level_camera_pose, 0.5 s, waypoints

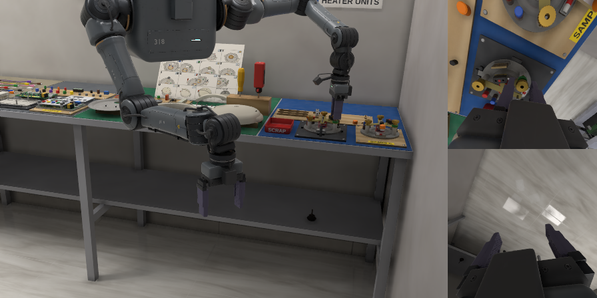R 4 534 1059, 0 100 0, -86 0 -50, 94. L 435 451 1680, 0 100 0, -1 0 -100, 33. Base. Camera 531, 1 34 94, 100 -2 0
R501633515500600500414500450094 L609613670500600500499500400033 B500500500

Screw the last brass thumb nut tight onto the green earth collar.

L609613670500600500410500456014
